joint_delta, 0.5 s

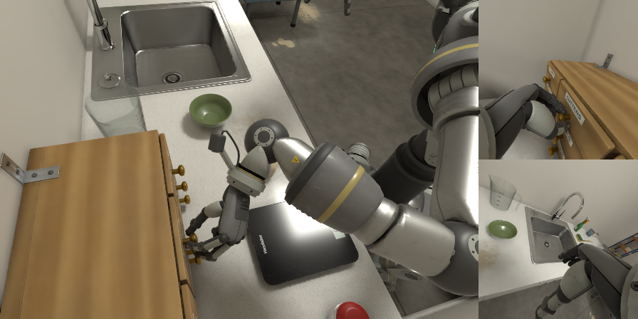R joints 142 12 -85 111 -91 95 -81, 481 82 292, 0 0 -100, 100 0 0, 81, tips 13 -10 103, 18 89 104, 3 90 105, -11 90 102, -24 88 86. L joints -48 80 68 109 28 -100 155, 460 673 157, 55 54 -64, 70 -71 0, 11, tips 14 -25 104, 20 -47 105, 5 -52 104, -8 -34 52, -17 -33 47. Torso joints 202. Camera 351 774 606, 23 -51 -83, -87 -50 7

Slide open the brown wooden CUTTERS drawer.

L510438507618485435504489t500483494i498509497m499508497r500500497l500500498
